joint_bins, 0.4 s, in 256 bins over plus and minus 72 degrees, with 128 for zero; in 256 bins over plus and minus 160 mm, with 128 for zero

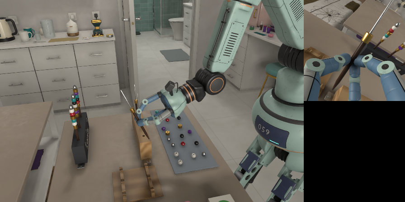R joints 8 25 129 -1 -53 95, 573 -89 172, 93 -14 -35, -16 -98 -5, 4, tips 0 -15 147, 6 4 146, -6 4 146. Torso joints 254. Base. Camera 816 456 562, -41 -78 -48, -88 48 -3

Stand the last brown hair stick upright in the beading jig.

134 150 134 129 69 123 0 128 128 128 128 128 128 128 128 128 128 128 128 128
